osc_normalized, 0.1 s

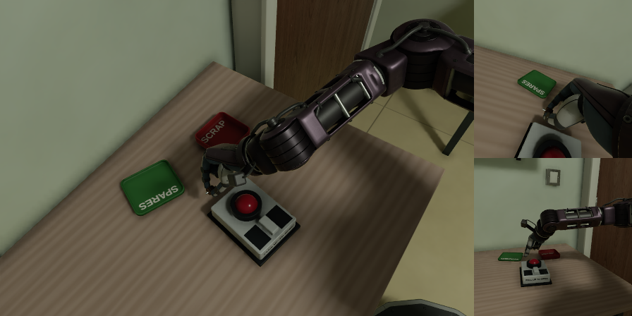R 611 -117 63, 22 33 -92, 84 -54 1, 2, tips 13 28 104, 13 49 105, 5 38 53, -8 35 47, -18 35 43. Base. Camera 430 203 664, 21 -54 -82, -95 -31 -4

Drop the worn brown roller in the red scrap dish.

[0.014, -0.147, -0.001, 0.013, -0.007, -0.088, 0.99, 0.000, 0.000, 0.000, 0.000, 0.000, 0.000, 0.000, 0.000, 0.000, 0.000, 0.000, 0.000, 0.000, 0.000, 0.000, 0.000, 0.000, 0.000]
